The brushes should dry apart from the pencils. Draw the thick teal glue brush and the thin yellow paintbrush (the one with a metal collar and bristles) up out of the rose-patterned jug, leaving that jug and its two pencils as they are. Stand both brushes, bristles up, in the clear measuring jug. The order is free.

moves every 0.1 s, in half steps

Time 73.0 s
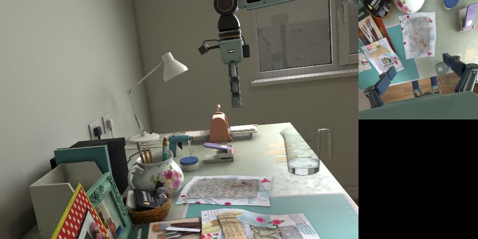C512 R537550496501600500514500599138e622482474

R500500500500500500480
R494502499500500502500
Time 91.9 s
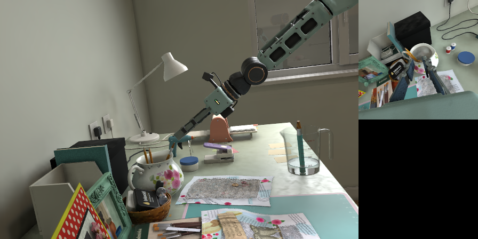C512 R496568503421559519528507596028e624481473

hold
R492508501
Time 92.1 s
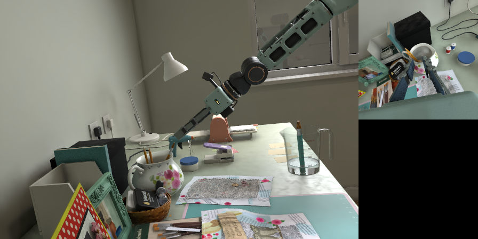C512 R495568503421559519528507596028e624481473

R484518502
R475532503
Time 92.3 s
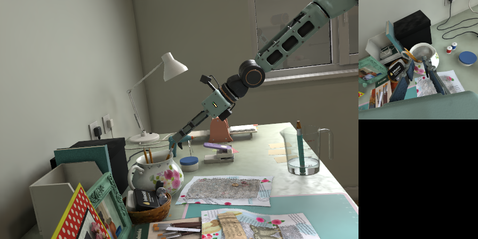C512 R493571504421559519528507596028e621482473

R469536504
R469534502
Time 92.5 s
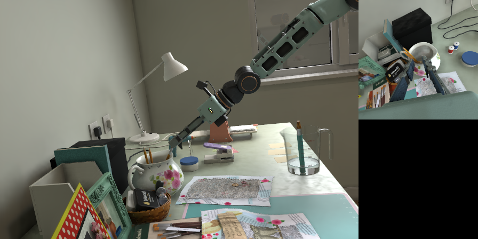C512 R490575504421559518528507596028e617485473

R475526503
R483520504
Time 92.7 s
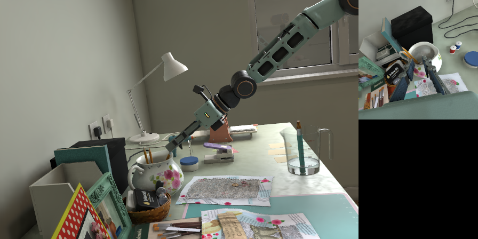C512 R487578505421559519528507596028e614488473

R487516505
R492508503
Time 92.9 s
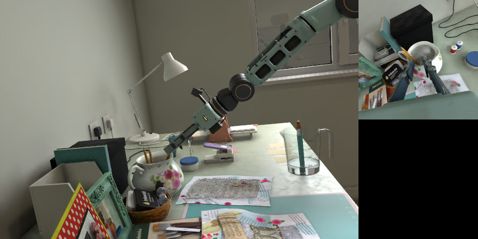C512 R486579505421559519528507596028e612489474

hold
hold
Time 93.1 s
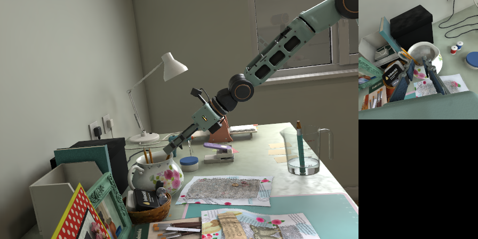C512 R486579505421559519528507596028e612489474

R500502500500500500472
hold
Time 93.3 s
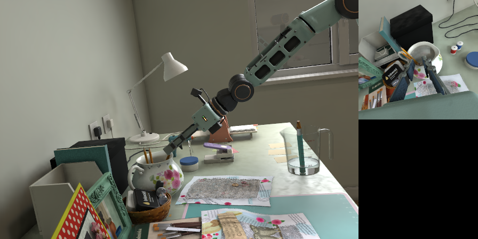C512 R486580505421559519528507596024e612489474

hold
hold
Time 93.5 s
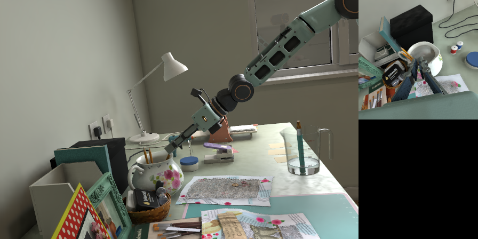C512 R486580505421559519528507596007e612490474

hold
hold
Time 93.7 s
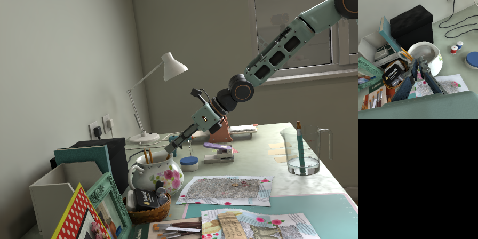C512 R486580505421559519528507596007e612490474

hold
hold
R502486498500498498500
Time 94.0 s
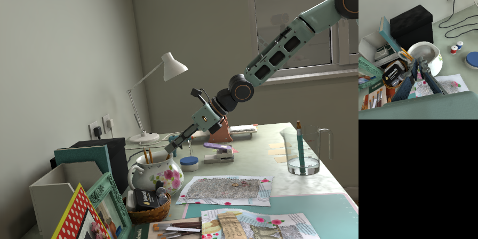C512 R486579505421559518528507596007e612490474

R504472498499498494500
R506452499499500492500
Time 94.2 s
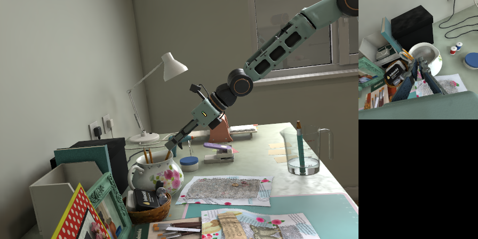C512 R486575505423561518527506596007e614488476

R504440498501500492500
R503424494502500496500
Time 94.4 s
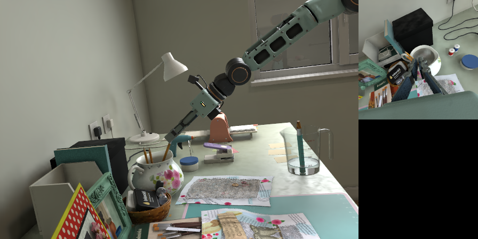C512 R487568505424563518527505596007e617486476

R499408494504500502500
R497400492505500505500
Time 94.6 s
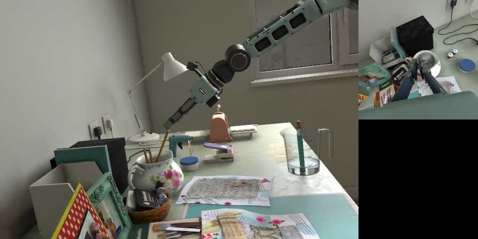C512 R487558504424562519527504596007e620484476

R501398494507502505500
R520406500504510502500
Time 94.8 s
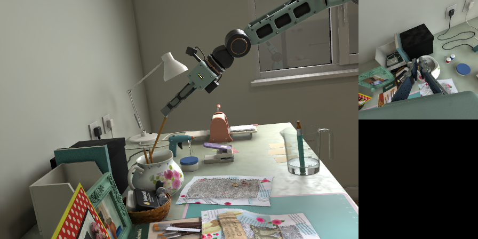C512 R487547503423560522529502596007e623481474

R541418507498518498500
R558446517493526493500
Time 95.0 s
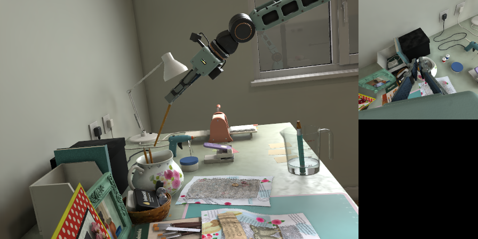C512 R493538504426561527536503593007e628478470

R570478524489530489500
R575494527488532486500
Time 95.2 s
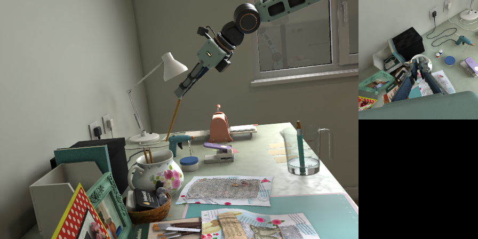C512 R501537507432566532547505588007e632476468

R577498527488532486500
R578500525488532486500
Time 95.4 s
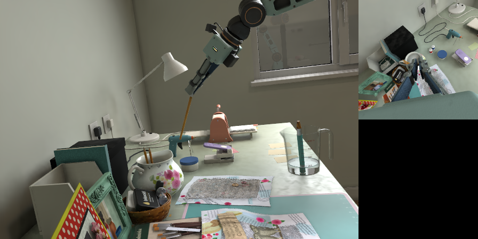C512 R509536510439570537557507582007e636474466

R578500525488532484500
R578500525486532484500
